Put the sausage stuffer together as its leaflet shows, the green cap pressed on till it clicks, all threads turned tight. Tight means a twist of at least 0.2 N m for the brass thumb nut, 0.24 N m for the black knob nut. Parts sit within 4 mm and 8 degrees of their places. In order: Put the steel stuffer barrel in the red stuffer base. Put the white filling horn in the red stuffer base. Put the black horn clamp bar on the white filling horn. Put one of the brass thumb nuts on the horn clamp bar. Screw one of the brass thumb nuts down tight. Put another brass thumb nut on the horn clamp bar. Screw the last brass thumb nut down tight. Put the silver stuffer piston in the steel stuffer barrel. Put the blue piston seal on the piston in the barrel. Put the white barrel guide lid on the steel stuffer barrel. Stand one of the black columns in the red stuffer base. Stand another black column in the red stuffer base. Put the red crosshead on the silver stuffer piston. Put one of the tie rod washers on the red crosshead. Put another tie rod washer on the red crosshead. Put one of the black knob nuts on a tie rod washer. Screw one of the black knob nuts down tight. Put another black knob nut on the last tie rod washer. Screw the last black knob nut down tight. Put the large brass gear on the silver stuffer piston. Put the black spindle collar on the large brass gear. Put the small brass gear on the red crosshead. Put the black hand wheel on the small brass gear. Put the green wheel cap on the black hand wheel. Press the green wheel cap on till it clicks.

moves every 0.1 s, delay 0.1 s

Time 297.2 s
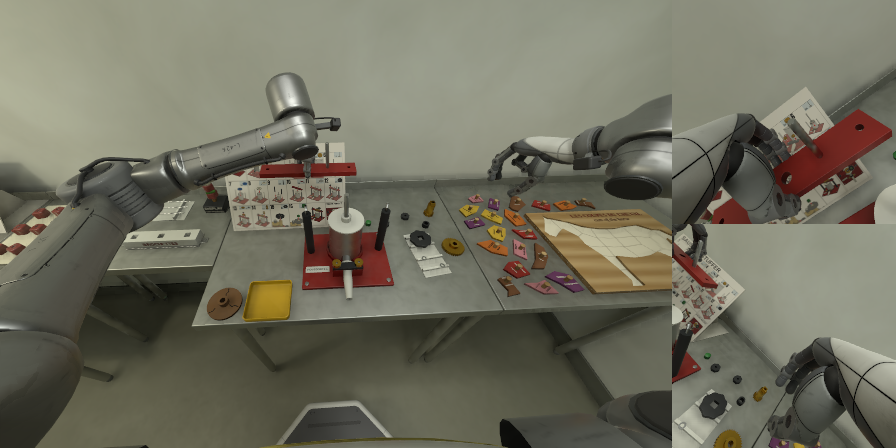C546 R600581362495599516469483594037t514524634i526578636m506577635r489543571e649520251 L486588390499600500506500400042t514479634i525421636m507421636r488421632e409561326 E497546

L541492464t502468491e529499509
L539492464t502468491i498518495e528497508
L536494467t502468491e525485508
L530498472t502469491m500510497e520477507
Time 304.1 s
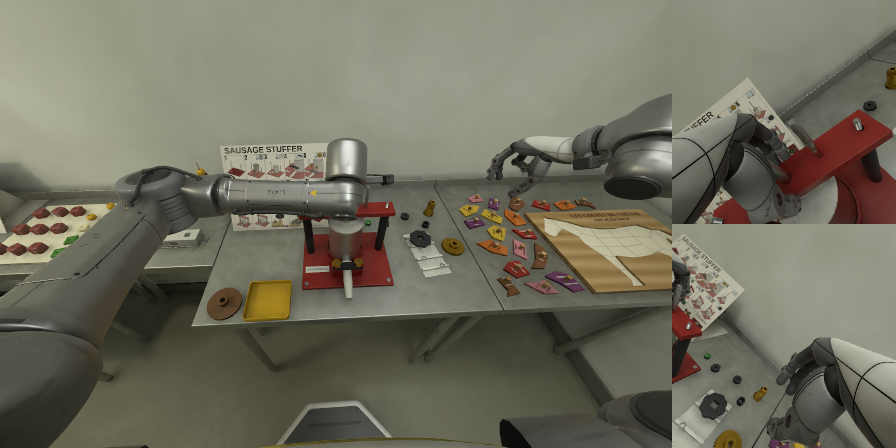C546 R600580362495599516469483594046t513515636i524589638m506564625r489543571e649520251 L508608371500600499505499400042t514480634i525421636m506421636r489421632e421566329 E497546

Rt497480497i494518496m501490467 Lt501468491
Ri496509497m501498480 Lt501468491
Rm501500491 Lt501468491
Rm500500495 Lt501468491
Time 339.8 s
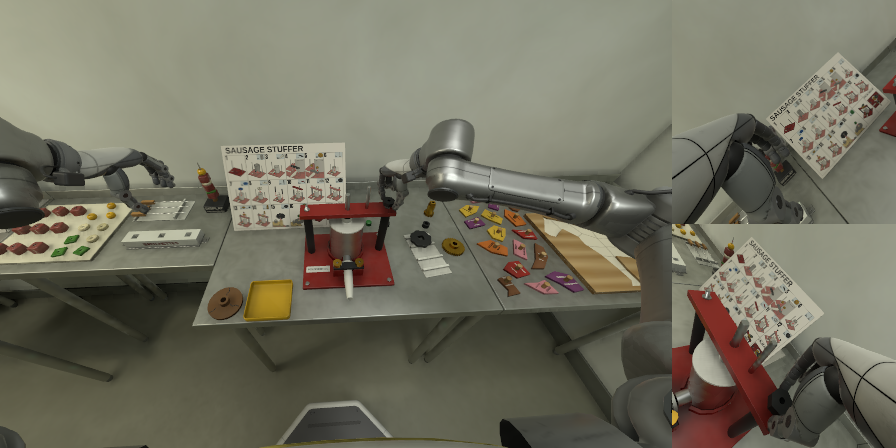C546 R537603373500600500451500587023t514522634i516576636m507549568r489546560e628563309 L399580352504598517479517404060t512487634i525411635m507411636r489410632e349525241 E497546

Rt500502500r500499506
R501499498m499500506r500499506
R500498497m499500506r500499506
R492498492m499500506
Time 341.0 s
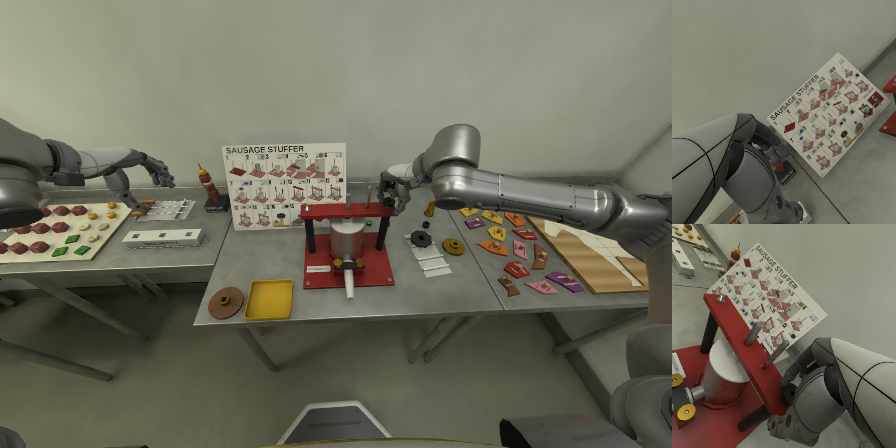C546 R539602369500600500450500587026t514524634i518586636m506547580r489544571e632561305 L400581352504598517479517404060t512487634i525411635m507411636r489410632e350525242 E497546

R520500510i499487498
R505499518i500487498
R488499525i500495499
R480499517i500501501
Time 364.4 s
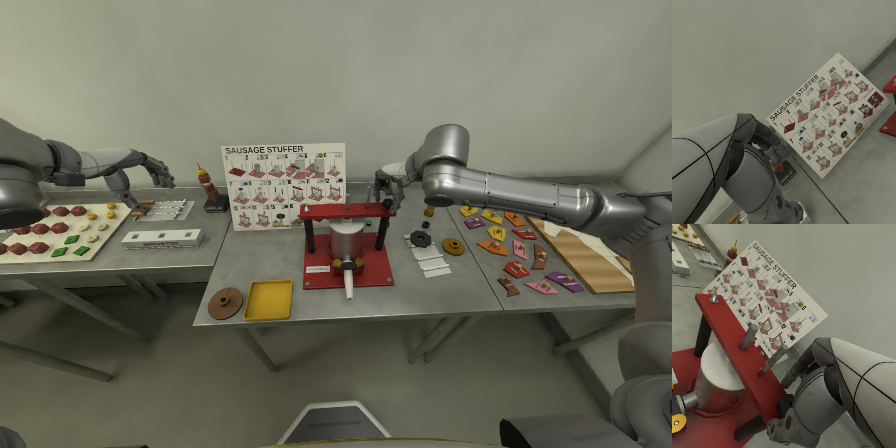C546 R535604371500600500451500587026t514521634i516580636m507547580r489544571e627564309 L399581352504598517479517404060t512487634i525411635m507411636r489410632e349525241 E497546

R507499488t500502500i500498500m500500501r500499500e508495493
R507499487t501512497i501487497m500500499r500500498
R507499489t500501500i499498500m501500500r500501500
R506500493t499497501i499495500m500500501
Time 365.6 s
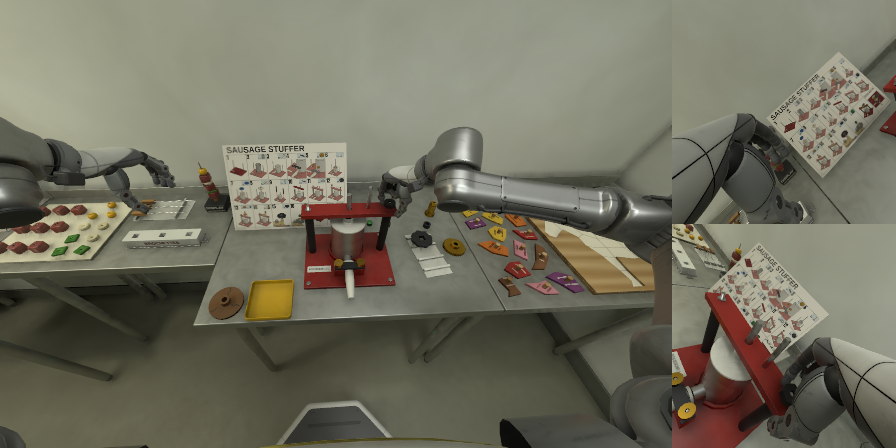C546 R539603367499600500449500586025t514524635i519583636m507547580r489544571e633562305 L400581352504598517479517404060t512487634i525411635m507411636r489410632e350525241 E497546

Ri497483497
Ri497482497
Ri496481496
Ri496480496
R514501502i497479496
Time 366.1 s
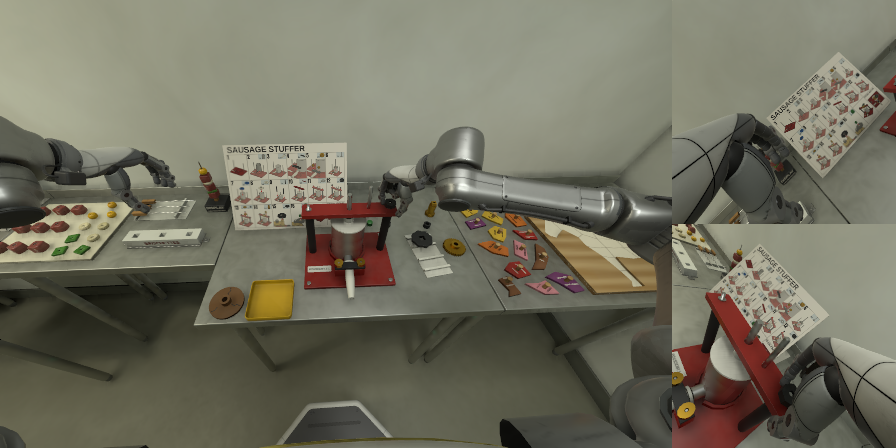C546 R539603368499600500448499586025t514524635i519583636m507547580r489544571e633562305 L400581352504598517479517404060t512487634i525411635m507411636r489410632e350525242 E497546

R515501503i498478495
R517501504i498477495
R518501504i498477495
Ri498476494
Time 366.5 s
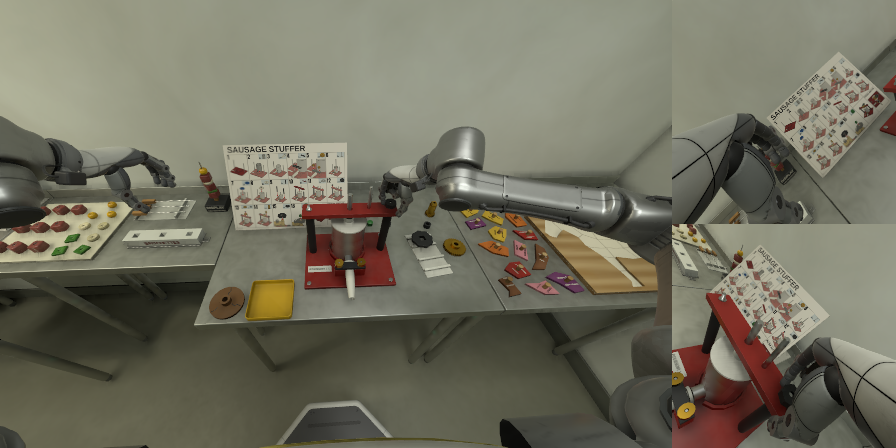C546 R540603368499600500448499585024t514524635i519582636m507547580r489544571e634562304 L400581352504598517480517404060t512487634i525411635m507411636r489410632e351525242 E497546

Ri497475494
Ri497474494
Ri497473493
Ri498473493
R518501504i498472493
Ri498471492
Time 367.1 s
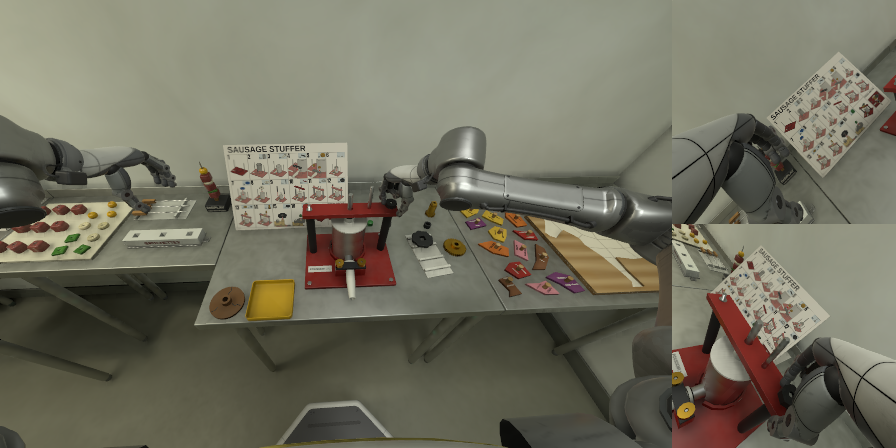C546 R540603368499600500447499585024t514524635i519581636m507547580r489544571e635562304 L401581352504598517479517404060t512487634i525411635m507411636r489410632e351525242 E497546

hold
R519501504i499471492
Ri499470491
hold
Ri499470491
Ri499469491
Ri499469490
R519501504i500469490
R519501505
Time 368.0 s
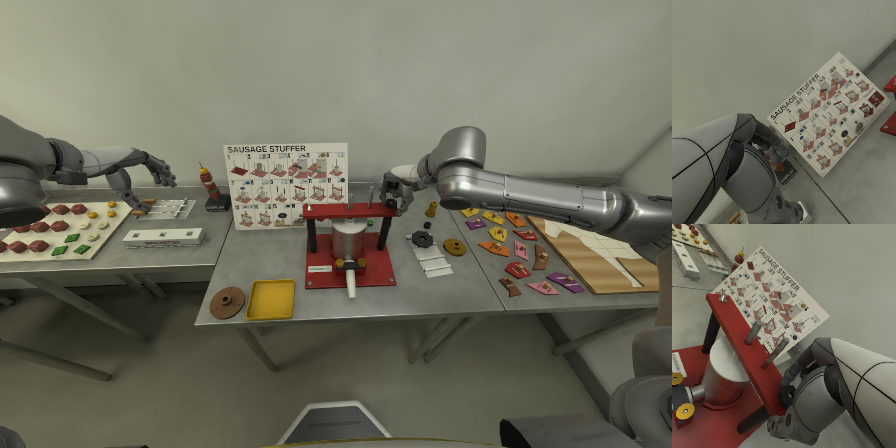C546 R540603368498600500447499585023t514524635i519580636m507547580r489544571e635562304 L401581352504598517479517404060t512487634i525411635m507411636r489410632e351525242 E497546

R519500505i500469490
R519500505i500469490
hold
hold
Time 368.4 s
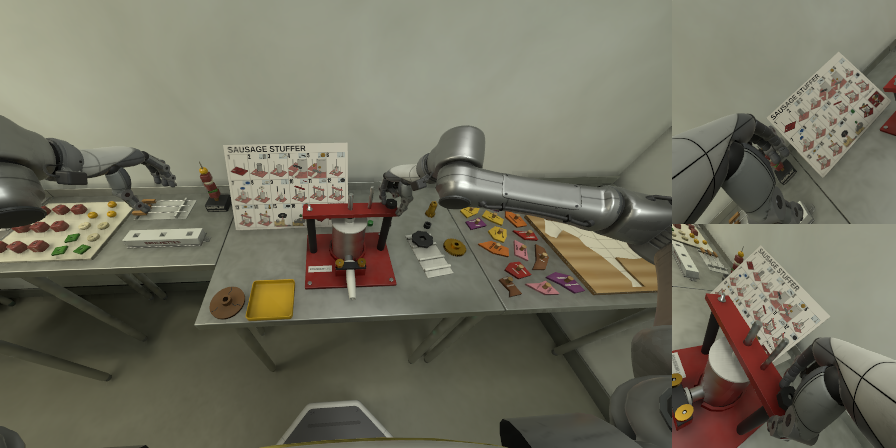C546 R540603369498600500447499585022t514524635i519577636m507547580r489544571e635562305 L401581352504598517479517404060t512487634i525411635m507411636r489410632e352525242 E497546

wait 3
R519500504
R519500505
hold
Ri500472491
hold
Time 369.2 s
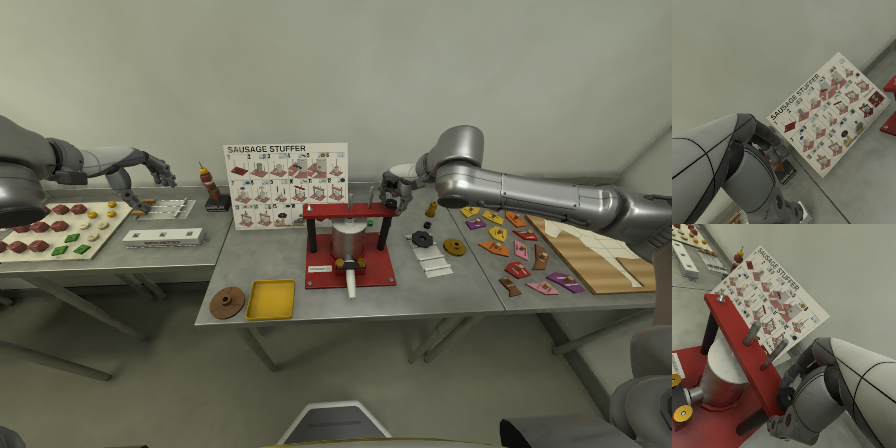C546 R539603370499600500447499585021t514524635i519575635m507547580r489544571e634562305 L401581352504598517479517404060t512487634i525411635m507411636r489410632e351525242 E497546

hold
Ri499473491
hold
R519500505
hold
R519500505i499474492
hold
Ri499475492
hold
R518500504i498477492
R513500503t500497500i497480493
R506500502i497481493
R502500502i498483494
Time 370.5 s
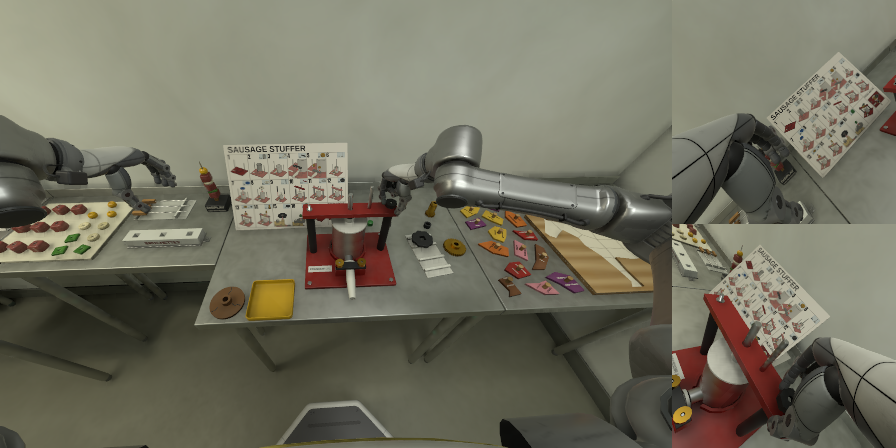C546 R537604370499600500448500585022t514522635i516573634m507547580r489544571e632563307 L401581352504598517479517404060t512487634i525411635m507411636r489410632e351525242 E497546

R500499500i498486495
R499498499i497489496
R499498498i497492497
Ri496494498
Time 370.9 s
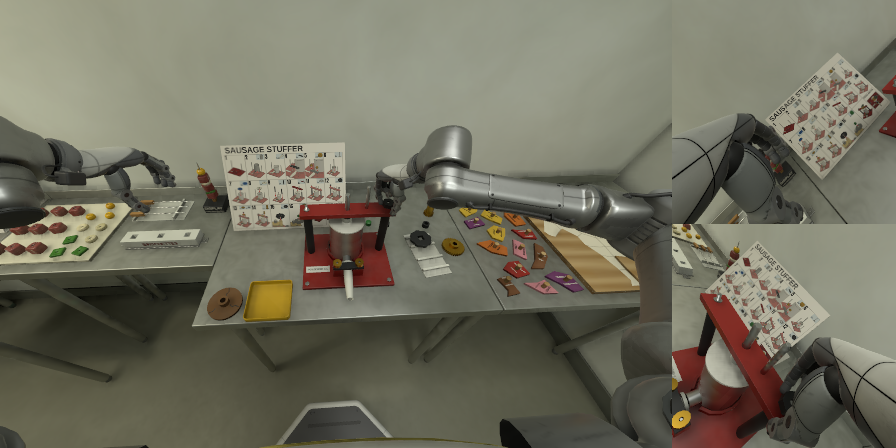C546 R534604369500600500450500587021t514521635i517569633m507547580r489544571e628564309 L400580352504598517479517404060t512487634i525411635m507411636r489410632e349525241 E497546

Ri495497499
Ri495500500
Ri494502500
Ri494504500
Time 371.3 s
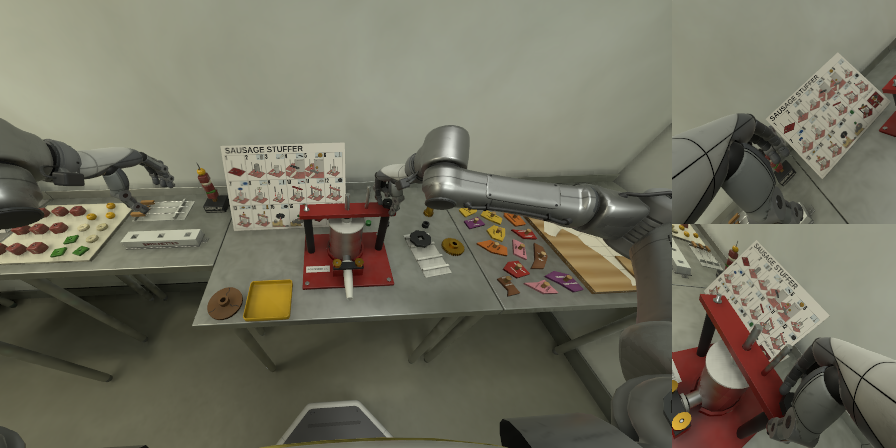C546 R534603369500600500451500587021t514521635i516569633m507547580r489544571e627564309 L399580352504598517479517404060t512487634i525411635m507411636r489410632e349524241 E497546

Ri493505500
Ri498508501
Ri500507501
hold
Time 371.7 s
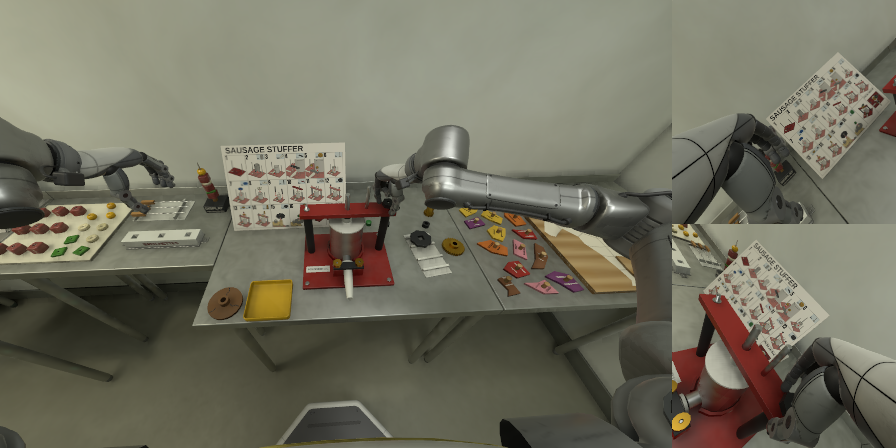C546 R534604370500600500451500587025t514521634i515577635m507547580r489544571e627564309 L399580352504598517479517404060t512487634i525411635m507411636r489410632e349525241 E497546

R501496499
R501486500500499500500t499497499i500504500
R503479505500497500500t499493499i500507500
R508488517500491500500t499494500
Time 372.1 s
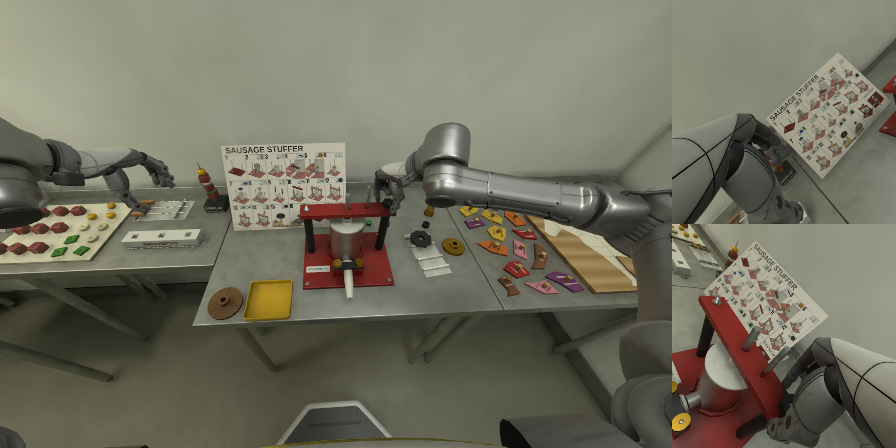C546 R534600370500600500450500587029t513520634i516582635m507547580r489544571e627561310 L399580352504598517479517404060t512487634i525411635m507411636r489410632e349525241 E497546

R514504528500485500500
R517513535500482501500
R517518535500481501500
R515527532501483501500
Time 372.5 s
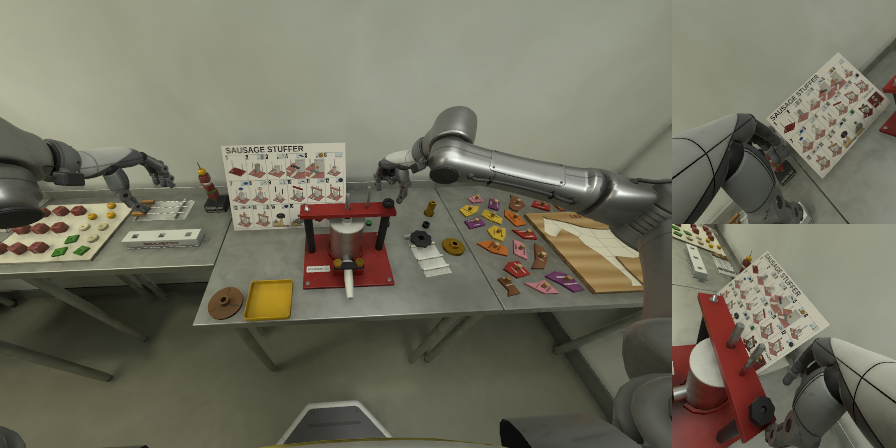C546 R539602382500600499432501574036t513514634i516587635m507547580r489544571e626560311 L399580352504598517479517404060t512487634i525411635m507411636r489410632e349525241 E497546

R513537528501485501500
R511545522501488500500
R509549519501490500500
R508551517501491500500e483522509
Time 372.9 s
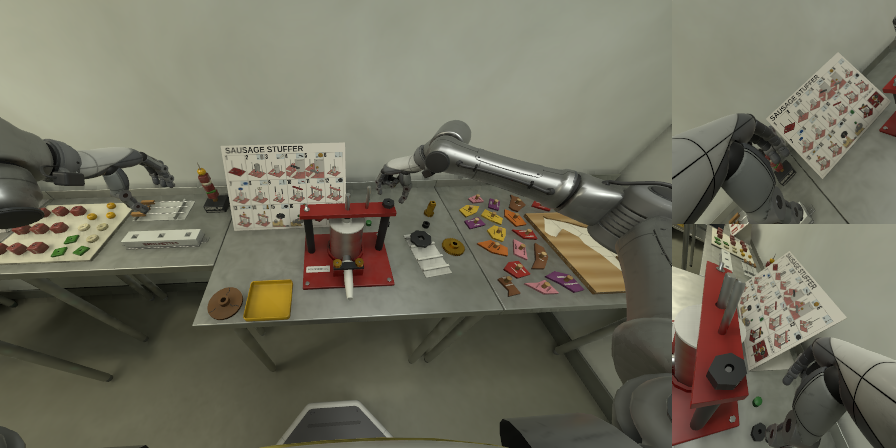C546 R544619394500600500418500558036t513515634i516587635m507547580r489544571e622568314 L399580352504598517479517404060t512487634i525411635m507411636r489410632e349524241 E497546

R508550516501491500500
R507546513501492500500
R505541509501494500500
R503530505
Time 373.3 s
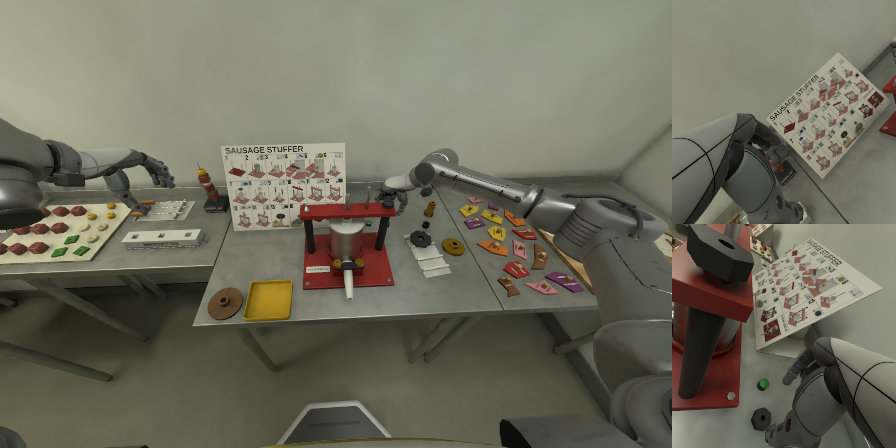C546 R547640401499600500412499547036t513515634i516587635m507547580r489544571e614577317 L399581352504598517479517404060t512487634i525411635m507411636r489410632e349524241 E497546

R502520500
R501509498
hold
hold
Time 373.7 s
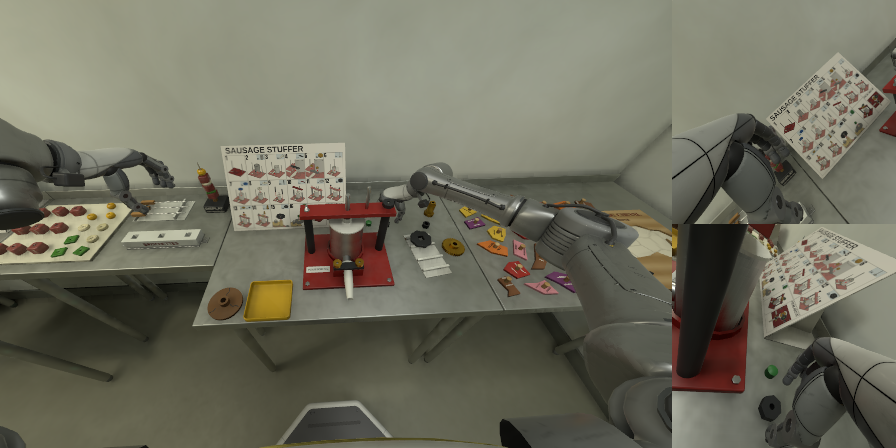C546 R548647402499600500411499545036t513515634i516587635m507547580r489544571e613580316 L399581351504598517479517404060t512487634i525411635m507411636r489410632e349524241 E497546

hold
R500507499t501504500i501498500
R500514499500500499500t501507500i500494500
R500516499t502510500i500491500
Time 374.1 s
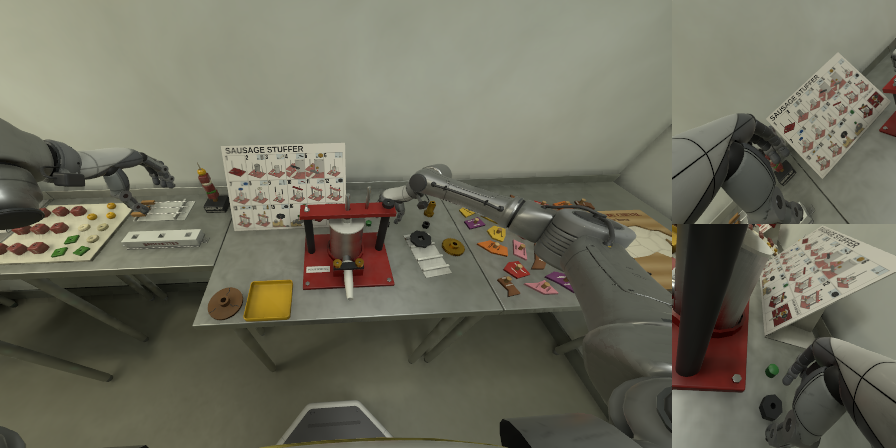C546 R548650402500600500411500546031t513518634i516585635m507547580r489544571e612581317 L399581352504598517479517404060t512487634i525411635m507411636r489410632e349524241 E497546

R500513499t502510500i500490500
R501507498t501509500i500489500
Rt501509500i500489500
Rt500500499i500499500
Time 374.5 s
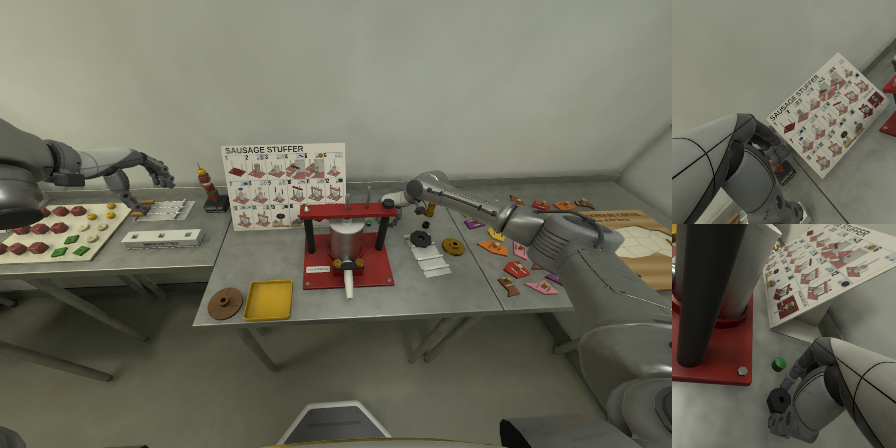C546 R548654402500600500411500546016t515528635i516573636m507547580r489544571e611583316 L399581352504598517479517404060t512487634i525411635m507411636r489410632e349524241 E497546

Rt500505498i501495498m500500498r500500499
Rt501510497i502490497m500500496r500500497
Rt501513497i502488497
Rt501514497i502487497m500500497r500500497
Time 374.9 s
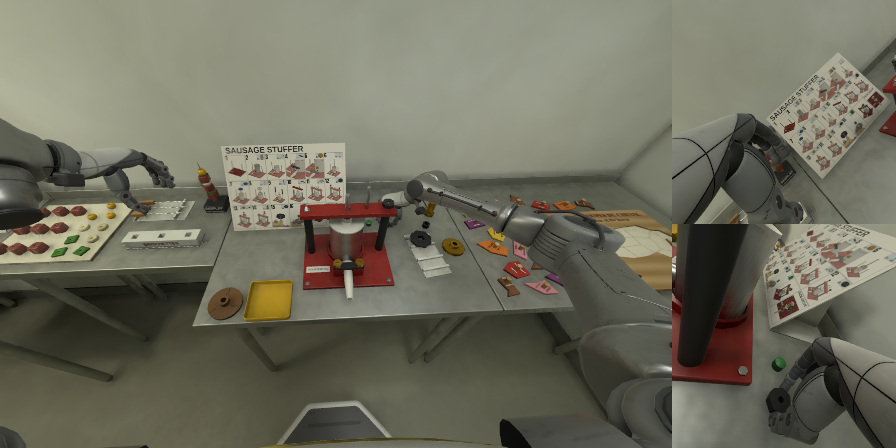C546 R548654402500600500411500546015t515529634i517573635m507547577r489544568e611583316 L399581352504598517479517404060t512487634i525411635m507411636r489410632e349524241 E497546

R500499499t501513497i501487497m500500497r500500497
Rt501513497m500500497r500500497
Rt501513497m500500497r500500497
R501497499t501513497m500500497r500501497
R499486499t501513497m500500497r500501497
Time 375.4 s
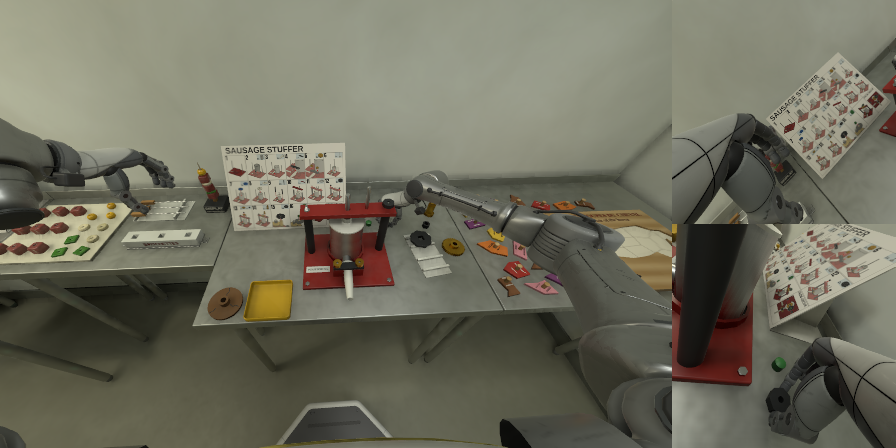C546 R548654402500600500411500546015t515529634i516572635m507547573r489544565e611583317 L399581352504598517479517404060t512487634i525411635m507411636r489410632e349524241 E497546

R496474500t501513497m500500497r500501497
R485464501t501513497m500501497e498482509
R472459501t501513497r500501498e492480513
R466457502500501500500t500513497m500501498
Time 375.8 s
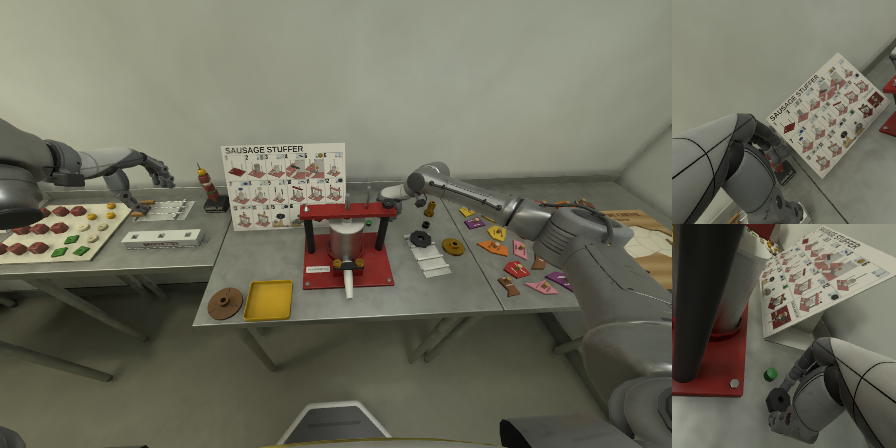C546 R543642402500600501411500546015t515529634i516572635m507548569r489545561e611576319 L399580352504598517479517404060t512487634i525411635m507411636r489410632e349524241 E497546

R464457502t500513497r500501499
R465457502499502500500t500513497
R465457502t500513497
R465458502500501501500t500513497
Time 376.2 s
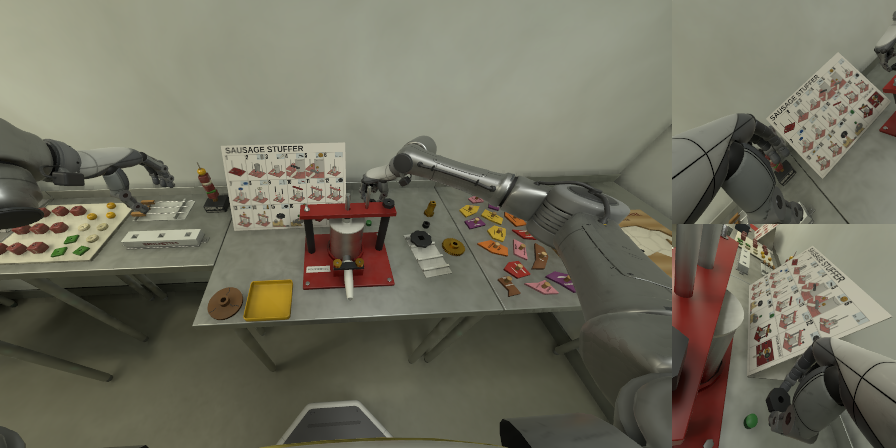C546 R528624403501600500412501548015t515529634i516572635m507548567r489546560e604569325 L399580352504598517479517404060t512487634i525411635m507411636r489410632e349524241 E497546

R464458501501501501500t500513497
R462462496500501500500t500513497e477481514
R459468489500502500500t500513497e477483513
R458475481t500513497
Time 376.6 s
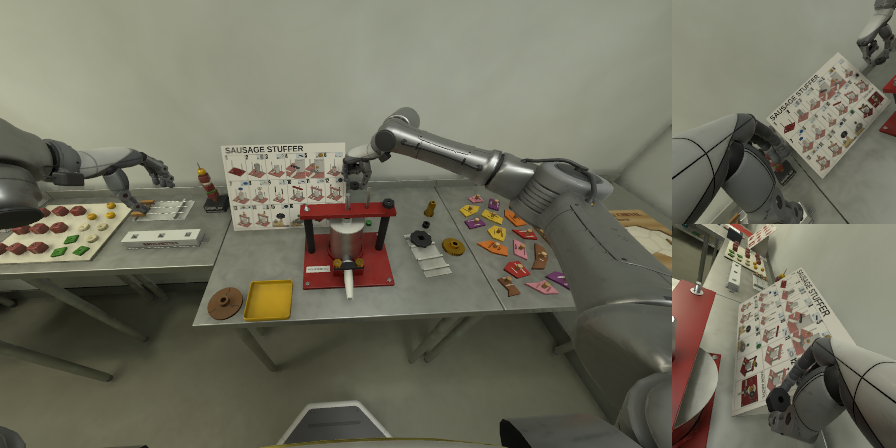C546 R509607402501600500413501550015t515529634i516572635m507548567r489546560e596561331 L399580351504598517479517404060t512487634i525411635m507411636r489410632e349524241 E497546

R459480473500502500500t500513497
R464483464500502500500t500513497
R468483459t500513497
R471484456500501501500t500513497
